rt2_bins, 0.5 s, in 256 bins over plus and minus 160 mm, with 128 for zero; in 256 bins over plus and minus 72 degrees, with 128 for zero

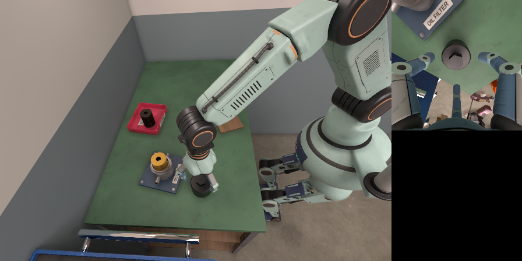R 438 271 103, -1 0 -100, -95 -30 1, 93, tips 0 -55 146, 47 27 147, -47 27 146. Base. Camera 371 524 671, 17 -60 -78, -98 -19 -6

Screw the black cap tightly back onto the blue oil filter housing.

0 129 129 109 128 128 128 88 128 128 128 128 128 128 128 128 128 128 128 128
